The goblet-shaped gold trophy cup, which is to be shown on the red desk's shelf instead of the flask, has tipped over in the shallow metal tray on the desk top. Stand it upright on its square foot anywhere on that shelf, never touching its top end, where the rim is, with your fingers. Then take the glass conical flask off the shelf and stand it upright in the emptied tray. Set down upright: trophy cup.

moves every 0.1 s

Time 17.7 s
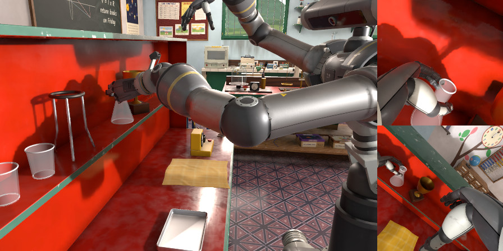C517 R513489510500600500401500517080t513490603i518589604m503590605r489590602l476588586e577493554 L452539471469542585594500535032t513483604i520437605m506438605r492466555l482467550e532537379

Lt501491498i500506499m500506499r500500498l500500498
Lt501483496i499510498m499510497l500500498
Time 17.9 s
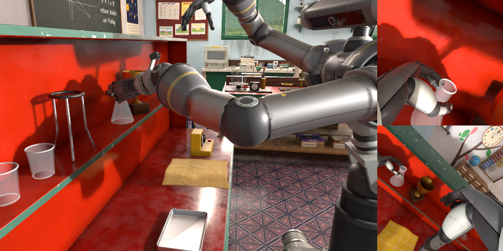C517 R513489510500600500401500517080t513490603i518589604m503590605r489590602l476588586e577493554 L452539471469542585594500535029t513481604i520439605m506439605r492467555l482467550e532537379

Lt501482495i499510498m499509497
Lt501482495i499509498m499509497r500500498l501500498
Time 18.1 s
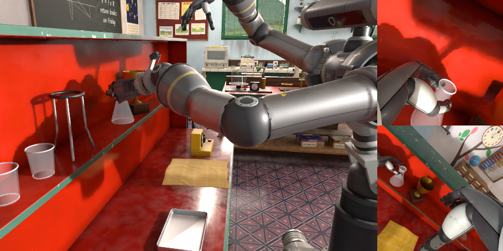C517 R513489510500600500401500517080t513490603i518589604m503590605r489590602l476588586e577493554 L452539471469542585594500535025t513479603i520441605m505441604r492466553l482467548e532537379

Lr500500498
Li499509498m500510497r500500498l501500498
Lr500500498l500500498
Lr500500498l500500498
